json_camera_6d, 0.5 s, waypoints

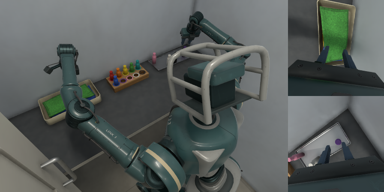R 278 -355 1189, -6 34 94, 98 -15 11, 37. L -372 -58 900, -25 60 76, -39 -78 49, 44. Base. Camera 781, -2 -67 -75
{"right": {"position": [0.278, -0.355, 1.189], "rotation": [-0.182, -0.927, 0.328, 0.982, -0.152, 0.114], "gripper": 0.037}, "left": {"position": [-0.372, -0.058, 0.900], "rotation": [-0.884, 0.175, -0.433, -0.393, -0.780, 0.488], "gripper": 0.044}, "base": [0.000, 0.000, 0.000]}

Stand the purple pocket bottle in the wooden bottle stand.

{"right": {"position": [0.286, -0.355, 1.202], "rotation": [-0.181, -0.928, 0.326, 0.982, -0.153, 0.112], "gripper": 0.037}, "left": {"position": [-0.372, -0.058, 0.900], "rotation": [-0.884, 0.175, -0.433, -0.393, -0.779, 0.488], "gripper": 0.044}, "base": [0.000, 0.000, 0.000]}
